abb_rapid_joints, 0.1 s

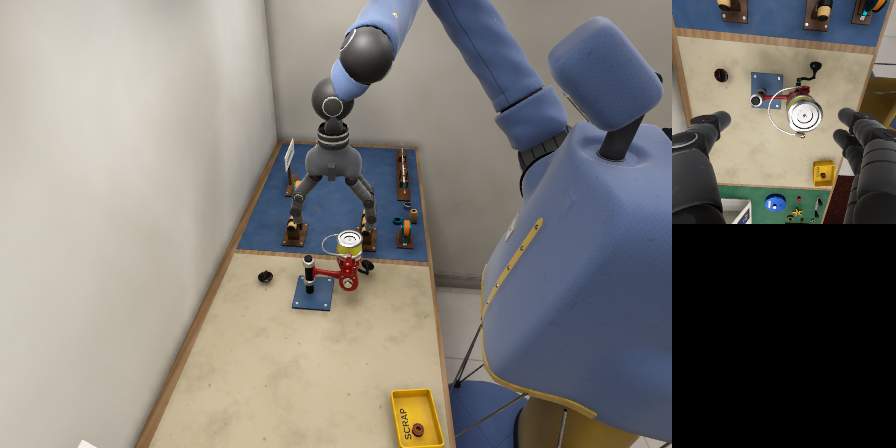R joints 138 19 -107 124 -63 38 4, 531 31 244, -1 0 -100, -98 -21 1, 135, tips 0 -80 177, 15 78 179, -15 78 179. Torso joints 513. Camera 327 718 781, 22 -76 -61, -96 -28 0
MoveAbsJ [138.3,19.5,-107.4,123.6,-63.3,37.8,4.2], vmax, fine, tool0;
g_MoveTo 135.2;
Set_thumb [0.0,-79.7,177.1];
Set_index [15.2,78.1,178.6];
Set_middle [-15.2,77.9,178.6];
Set_torso [512.8];

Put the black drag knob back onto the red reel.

MoveAbsJ [138.0,18.1,-111.4,117.9,-63.3,37.7,-6.2], vmax, fine, tool0;
g_MoveTo 119.8;
Set_thumb [0.0,-73.3,176.6];
Set_index [15.2,67.5,178.1];
Set_middle [-15.2,67.3,178.1];
